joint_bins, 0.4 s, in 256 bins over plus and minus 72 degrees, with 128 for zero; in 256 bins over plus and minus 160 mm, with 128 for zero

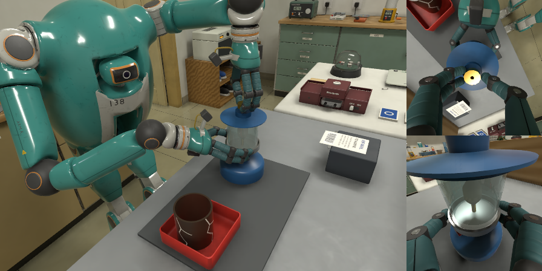R joints 41 21 -27 107 -136 45 -100, 538 59 102, 53 78 -33, 82 -57 -1, 82, tips 0 -52 145, 12 50 146, -12 45 147. L joints 105 42 -64 79 -87 101 -150, 540 70 220, 1 0 -100, -86 51 -1, 28, tips 0 21 146, 12 -23 146, -12 -25 147. Torso joints 449. Base. Camera 867 -438 500, -58 63 -53, 76 65 -5

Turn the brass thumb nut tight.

128 128 128 128 128 128 128 137 128 128 128 128 128 128 128 128 128 129 127 127 127 129 128 204 65 128 130 128 128 129 128 128 128 128 128 128 128 128
